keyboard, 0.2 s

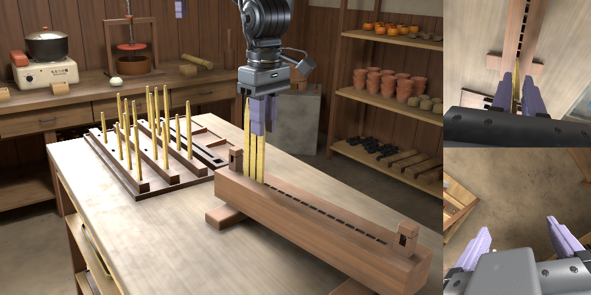R -194 183 2066, 0 100 0, 9 0 100, 94. L 79 283 776, 0 100 0, -77 0 -64, 20. Base. Camera 1376, 0 39 92, 100 1 0

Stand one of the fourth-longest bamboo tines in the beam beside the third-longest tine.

L> r2
